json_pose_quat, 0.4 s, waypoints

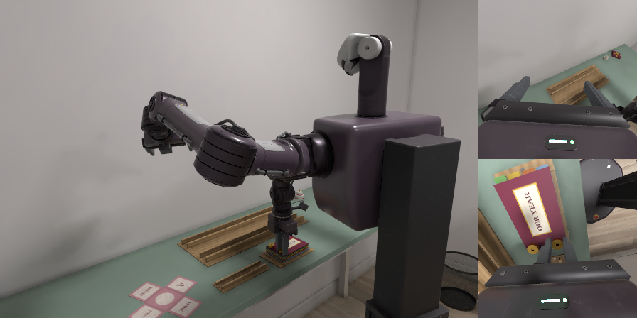R 291 136 46, 0 0 -100, -99 -14 0, 22. L 400 472 420, 78 -29 -56, -30 -95 8, 110. Base. Camera -638 647 648, 90 -35 -25, -37 -93 -3
{"right": {"position": [0.291, 0.136, 0.046], "rotation": [0.001, -0.753, 0.658, -0.001], "gripper": 0.022}, "left": {"position": [0.400, 0.472, 0.420], "rotation": [0.106, 0.875, -0.118, 0.458], "gripper": 0.110}, "base": [0.000, 0.000, 0.000]}

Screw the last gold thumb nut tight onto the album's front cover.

{"right": {"position": [0.291, 0.136, 0.045], "rotation": [-0.001, -0.395, 0.919, -0.001], "gripper": 0.037}}
